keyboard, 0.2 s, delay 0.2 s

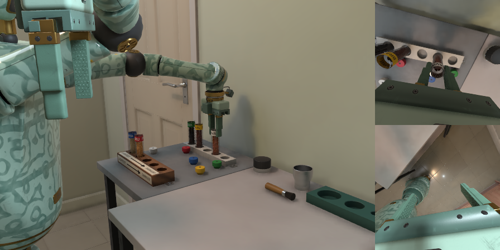R -137 69 422, 0 100 0, 4 0 -100, 110. L 89 359 1293, 0 100 0, 53 0 -85, 30. Base. Camera 1261, -1 25 97, 100 3 0

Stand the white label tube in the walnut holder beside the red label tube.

L> a2 r23 s1 x6
